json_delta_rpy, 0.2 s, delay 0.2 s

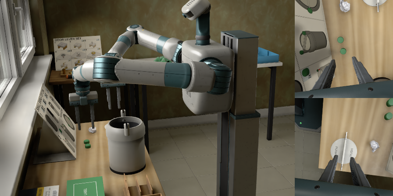R 444 -336 118, 0 0 -100, 100 0 0, 38. L 601 -92 115, 0 0 -100, -100 -2 0, 52. Base. Camera 570 1637 804, -15 -94 -31, -99 17 -4

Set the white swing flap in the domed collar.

{"right": {"position": {"x": 0.3, "y": -0.4, "z": -11.1}}, "left": {"position": {"x": -0.5, "y": -3.7, "z": -11.0}}}
